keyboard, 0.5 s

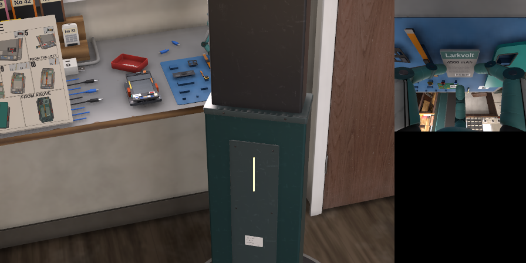R 52 951 1855, 11 90 -43, 95 -22 -23, 52, tips 0 -37 144, 33 19 145, -24 14 143. Base. Camera 979, -3 55 83, 100 5 0

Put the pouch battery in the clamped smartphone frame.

> r10 x15
